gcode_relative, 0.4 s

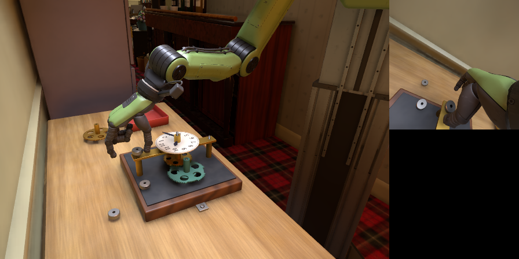R 556 -344 107, 0 0 -100, 84 -54 0, 42, tips 14 8 124, 15 85 125, 6 43 74, -10 40 67. Base. Camera 869 114 430, -69 -57 -44, -64 77 1

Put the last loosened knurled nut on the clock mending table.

G91 G1 X-3.8 Y3.0 Z0.9 A0.0 B0.0 C0.0 S29.3
M100 (thumb) -0.2 11.7 0.0
M100 (index) 0.0 -11.2 0.0
